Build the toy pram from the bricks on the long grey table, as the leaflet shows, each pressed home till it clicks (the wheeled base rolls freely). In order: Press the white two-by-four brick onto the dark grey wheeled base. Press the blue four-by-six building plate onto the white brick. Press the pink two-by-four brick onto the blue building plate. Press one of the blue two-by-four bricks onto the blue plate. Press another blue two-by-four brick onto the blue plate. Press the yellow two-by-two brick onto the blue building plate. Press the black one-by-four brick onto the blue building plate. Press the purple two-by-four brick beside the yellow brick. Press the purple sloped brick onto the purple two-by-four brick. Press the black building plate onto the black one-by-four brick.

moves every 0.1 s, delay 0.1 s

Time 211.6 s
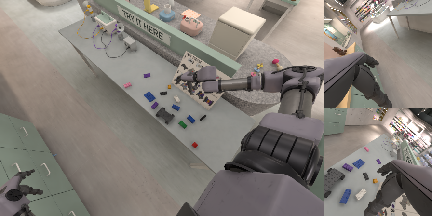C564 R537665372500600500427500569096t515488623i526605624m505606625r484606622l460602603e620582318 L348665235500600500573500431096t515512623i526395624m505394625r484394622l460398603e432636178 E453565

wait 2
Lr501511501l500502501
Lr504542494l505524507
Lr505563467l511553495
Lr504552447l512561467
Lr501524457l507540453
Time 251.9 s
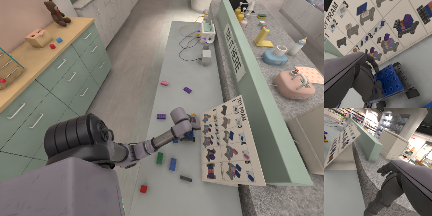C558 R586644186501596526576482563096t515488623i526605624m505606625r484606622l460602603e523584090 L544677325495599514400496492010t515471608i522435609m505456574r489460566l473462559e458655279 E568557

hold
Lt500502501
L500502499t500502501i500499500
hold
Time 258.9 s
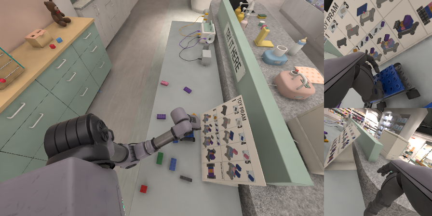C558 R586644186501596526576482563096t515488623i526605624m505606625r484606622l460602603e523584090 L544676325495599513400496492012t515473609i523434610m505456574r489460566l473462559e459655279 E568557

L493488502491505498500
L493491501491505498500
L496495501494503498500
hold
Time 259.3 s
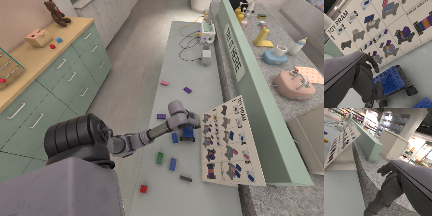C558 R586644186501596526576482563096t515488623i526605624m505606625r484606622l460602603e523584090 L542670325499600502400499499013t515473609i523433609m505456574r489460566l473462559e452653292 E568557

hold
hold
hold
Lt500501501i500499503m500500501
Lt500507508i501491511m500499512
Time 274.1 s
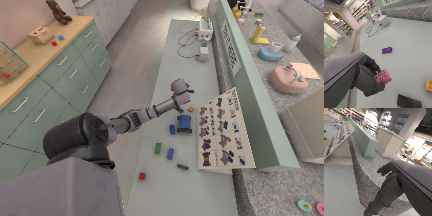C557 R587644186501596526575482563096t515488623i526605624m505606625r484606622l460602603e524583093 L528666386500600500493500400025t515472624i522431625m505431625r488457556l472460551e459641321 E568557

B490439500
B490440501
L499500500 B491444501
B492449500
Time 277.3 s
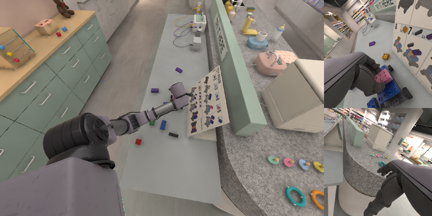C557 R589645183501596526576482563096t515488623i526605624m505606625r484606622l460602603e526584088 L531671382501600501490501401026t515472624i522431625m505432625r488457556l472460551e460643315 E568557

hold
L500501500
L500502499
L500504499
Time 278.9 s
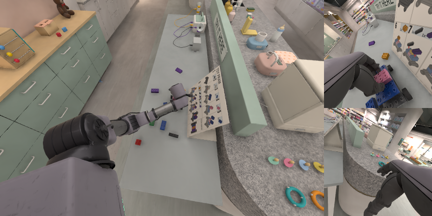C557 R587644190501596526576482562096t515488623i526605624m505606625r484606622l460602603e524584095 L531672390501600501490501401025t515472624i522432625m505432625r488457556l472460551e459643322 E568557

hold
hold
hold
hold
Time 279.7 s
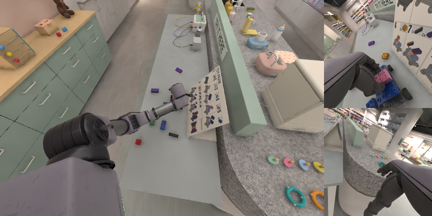C557 R587644190501596526576482562096t515488623i526605624m505606625r484606622l460602603e524584095 L531672390500600501489501401028t515474624i522431625m505431625r488457556l472460551e460643322 E568557

L500500499i500499500m500499500
L500499500t500500499i500499500m500499500
L500497500t500502500i500497500m500497500
L500493500t500508500i501493500m500493500r500501503l500501502
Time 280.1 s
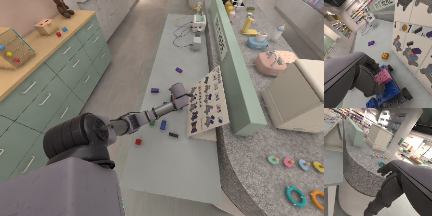C557 R589645183501596526576482563096t515488623i526605624m505606625r484606622l460602603e526584088 L532673382500600501489501401031t515475624i523429625m505429625r488457556l472460551e461643315 E568557

L499484499t500511500i501491500m500491500r500502506l501502505
L497477496t500512500i501490500m500489500r500503507l501502506
L490478483500501500500t500511500i501489500m500489500r500502506l500501505
L482485468499503500500t500511500i501489500m500489500r500501504l500500504
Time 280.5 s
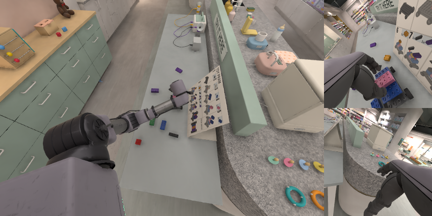C557 R588644190501596526576482562096t515488623i526605624m505606625r484606622l460602603e524584095 L530664388501600501489501401053t515486624i524419625m505418625r489459562l473462556e459642324 E568557

L475497457499504500500r500500503l500500502
L473505453499504501500i500497500m500497500
L474509453499504501500l500500501
L474510453499504500500
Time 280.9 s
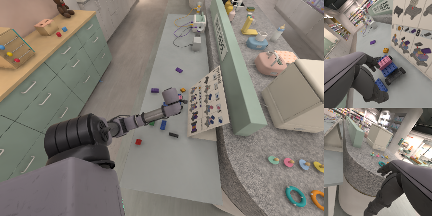C557 R587644190501596526576482562096t515488623i526605624m505606625r484606622l460602603e525584095 L519663370500600501483501401070t514495624i524410625m505410625r489460566l473462559e445645319 E568557

L473511452499504500500t501501500
L473511453499504501500
L476515457498504501500
L481519466
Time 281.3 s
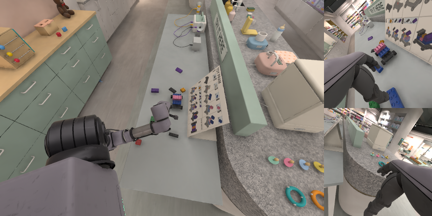C557 R588644190501597526576482562096t515488623i526605624m505606625r484606622l460602603e525584095 L508668349500600500477500403071t515496624i524410625m505410625r489460566l473462560e432649301 E568557

L488519480499501500500
L495516491500501500500
L499510498
L500504500
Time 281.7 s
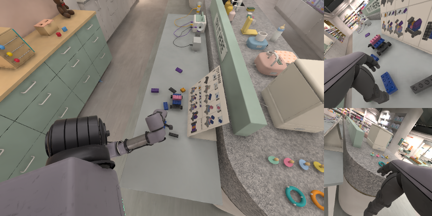C557 R589645183501597526576482563096t515488623i526605624m505606625r484606622l460602603e526584088 L504676334500600499475499403071t515496624i524410625m505410625r489460566l473462560e426651278 E568557

hold
hold
L502506501
L505512501
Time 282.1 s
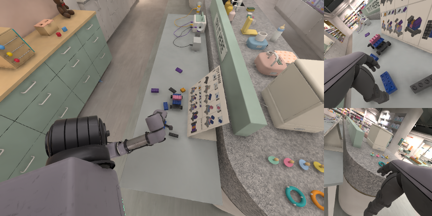C557 R589645183501596526576482563096t515488623i526605624m505606625r484606622l460602603e526584088 L504677334500600499475499403071t515496624i524410625m505410625r489460566l473462560e426651277 E568557

L505517501
L503520500
L501518500
L500512500
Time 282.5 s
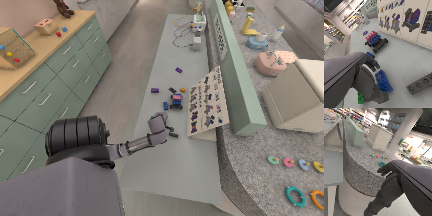C557 R587644190501596526576482562096t515488623i526605624m505606625r484606622l460602603e524584095 L505684342499600499475499403071t515496624i524410625m505410625r489460566l473462560e426651283 E568557

L500506500
L500502500
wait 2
Lt500497500i500502500m500502500
Lt500494500i500505500m500505500
Lm500505500
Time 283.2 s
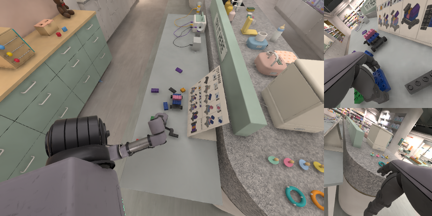C557 R589645183501596526576482563096t515488623i526605624m505606625r484606622l460602603e526584088 L506687334500600499475499403070t515496624i524410625m505410625r489460566l473462560e427651274 E568557

Lt500495500i500505500m500505500
Lt500495500i500505500m500505500
Lt500499500i500501500m500501500
Lt500488499i500505500m500505499r500500499l500500499
Lt501475497i499510499m500510498r500500497l500500497
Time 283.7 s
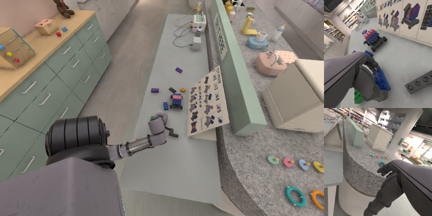C557 R589645183501596526576482563096t515488623i526605624m505606625r484606622l460602603e526584088 L506687334500600499475499403061t515492624i524416625m505416625r489460566l473462560e427651274 E568557

L500498500t502466494i499516499m500515497
L500488501r500500497
L502477503500503500500t503467493i499518498m500518496r500500497l500500498
L507471511500511500500l500500498
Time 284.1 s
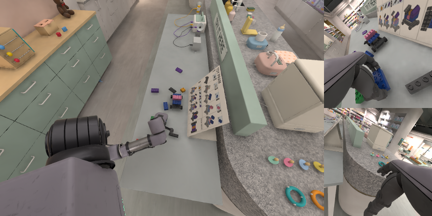C557 R589645183501596526576482563096t515488623i526605624m505606625r484606622l460602603e526584088 L505685334500600499475499403058t514489624i524416626m505416625r489460563l473462557e427651275 E568557

L512471519500519500500r500500497l500500498
L515479524500524501500r500499497l500500498
L516488524500525501500
L517492524499526500500t504467493r500499497l500499498
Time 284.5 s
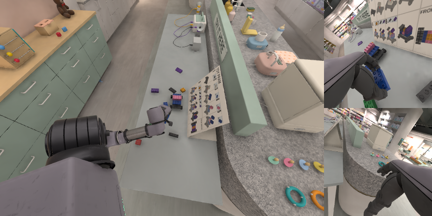C557 R587644190501596526576482562096t515488623i526605624m505606625r484606622l460602603e524584095 L509673349499600500452499412057t514489624i524416626m505416625r489459559l473462555e422645303 E568557

L516494525499527500500
L516495526500526500500
L517496525500526499500m500517496r500499499l500499498
L516496524499526499500
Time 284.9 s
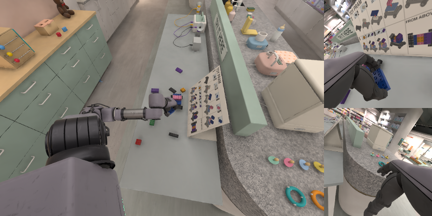C557 R587644190501596526576482562096t515488623i526605624m505606625r484606622l460602603e524584095 L517670360497600500421498438057t515489624i524416625m505416625r488458556l473461553e417627331 E568557

L516496525499526500500
L516495525500525499500
L516496523500524499500
L513498521500521500500
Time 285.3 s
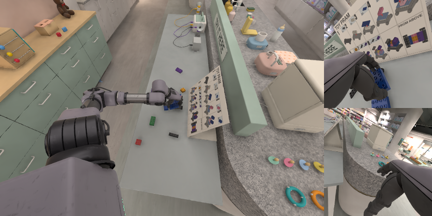C557 R588644190501596526576482562096t515488623i526605624m505606625r484606622l460602603e524584095 L524668370497600500404498473057t515489624i524416625m505416625r488458556l472460551e422615344 E568557

L512499518500518500500
L510500514500515500500
L507501511500512500500
L504504506500508500500
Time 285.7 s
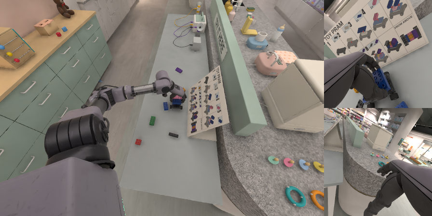C557 R588644190501596526576482562096t515488623i526605624m505606625r484606622l460602603e524584095 L529667378498600501400498501057t515489624i524416625m505416625r488458556l472460551e432618346 E568557

L502506503500504500500
hold
hold
hold
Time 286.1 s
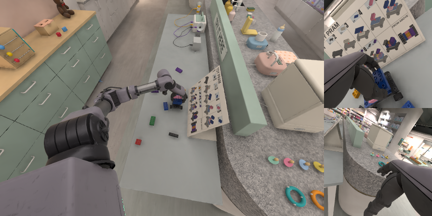C557 R589645183501597526576482563096t515488623i526605624m505606625r484606622l460602603e526585088 L531670373498600500400498509057t515489624i524416625m505416625r488458556l472460551e437621338 E568557

hold
hold
L498502503499501499500
L497503506498501498500
L498503506
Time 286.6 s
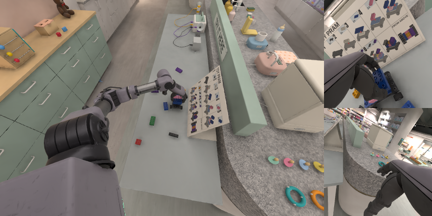C557 R589645183501596526576482563096t515488623i526605624m505606625r484606622l460602603e526584088 L530670373498600500400498509057t515489624i524416625m505416625r488458556l472460551e436620338 E568557

L500503503
L500503500
L500502500
hold
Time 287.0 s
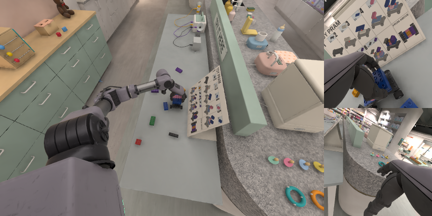C557 R589645183501596526576482563096t515488623i526605624m505606625r484606622l460602603e526584088 L530672375500600499400500509057t515489624i524416625m505416625r488458556l472460551e436620338 E568557

L500501500
hold
hold
hold
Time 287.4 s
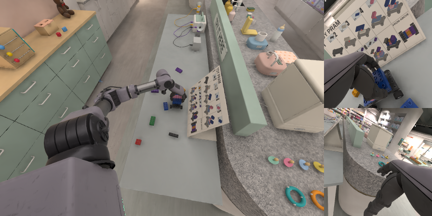C557 R588644190501596526576482562096t515488623i526605624m505606625r484606622l460602603e524584095 L529671382500600499400500509057t515489624i524416625m505416625r488458556l472460551e436620346 E568557

hold
L499503500
L498506500
L497507500
L497509499
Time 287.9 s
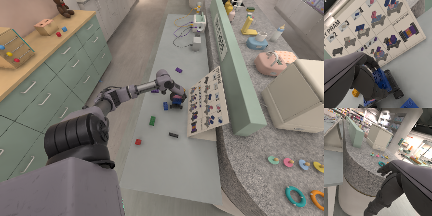C557 R588644190501596526576482562096t515488623i526605624m505606625r484606622l460602603e524584095 L530671382500600499400500510057t515489624i524416625m505416625r488458556l472460551e436620346 E568557

L496511499
L495513498
L494514498
L494515498
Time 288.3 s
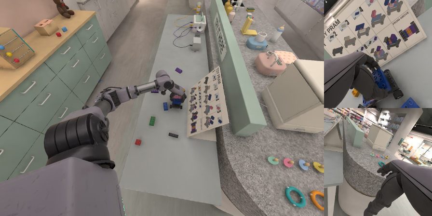C557 R588644190501596526576482562096t515488623i526605624m505606625r484606622l460602603e524584095 L529672383501600499400501510057t515489624i524416625m505416625r488458556l472460551e436620345 E568557

L493516498
L493517497
hold
hold
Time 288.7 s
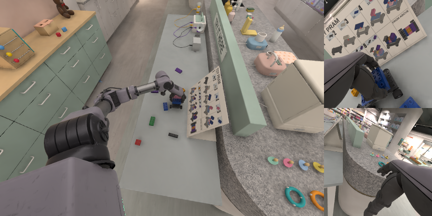C557 R588644190501596526576482562096t515488623i526605624m505606625r484606622l460602603e524584095 L529674383501600499400501510057t515488624i524416625m505416624r488458556l472460551e435621345 E568557

hold
L495508497
L496504497
L496504497
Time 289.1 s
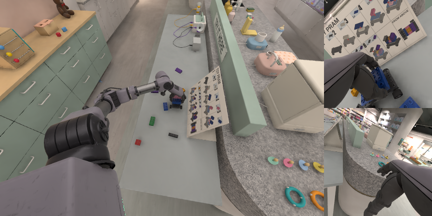C557 R588644190501596526576482562096t515488623i526605624m505606625r484606622l460602603e524584095 L529674383501600499400501510057t515488624i524415625m505415624r488458556l472460551e435621345 E568557

hold
hold
hold
L496504499t502474495i499514499m500514498
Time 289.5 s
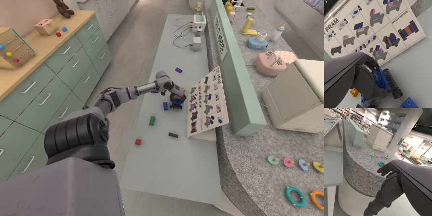C557 R588644190501596526576482562096t515488623i526605624m505606625r484606622l460602603e524584095 L529674382501600499400501510057t515488624i524415625m505415624r488458556l472460551e436621345 E568557

L496503500t501490499i500505500m500505500
Lt500501500i500499500m500500501
L497502500m500500499
Lt500501500m500501500
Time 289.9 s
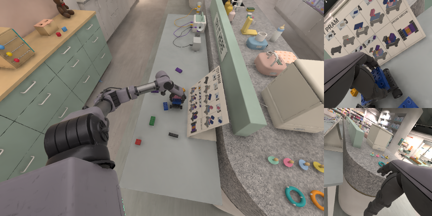C557 R588644190501596526576482562096t515488623i526605624m505606625r484606622l460602603e524584095 L529674382500600499400501510060t515488624i524414625m505414625r488458556l472460551e436620345 E568557

L498500499t500501500i500501500m500500499
L499498500t500503500i500498500m500499500
L500494500t501508500i501494500m500495500r500501502l500501502
L500483500500498500500t501508500m500493501r500501505l500501504
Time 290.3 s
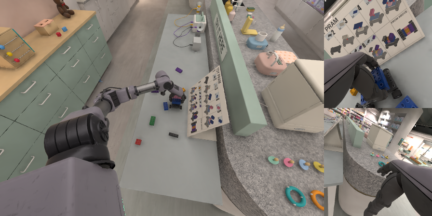C557 R587644190501596526576482562096t515488623i526605624m505606625r484606622l460602603e524584095 L528673382500600499400500510063t515491624i524413625m505412624r488458556l472460551e435620345 E568557

L497473500500494500500t500505500i500497500m500496501r500501505l500502506
L493474501500486500500t500501500i500501500m500500501r500501506l500501505
L490481500500477500500t500499500i500502500m500503500r500501505l500501504
L489489498500473500500i500502500m500503500r500501504
